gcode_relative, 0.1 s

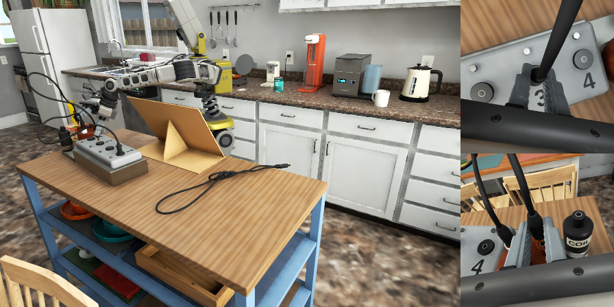R 674 114 1078, 72 59 -37, 63 -78 0, 17. L 599 309 1056, 48 -4 -88, -10 -100 0, 17. Base. Camera 542 1615 1471, -35 -84 -41, -92 39 -3

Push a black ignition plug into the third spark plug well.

T1 G91 G1 X0.1 Y-0.5 Z-2.7 A0.0 B0.0 C0.0 S0.0
T2 G91 G1 X-0.1 Y0.0 Z-2.1 A0.0 B0.0 C0.0 S0.0
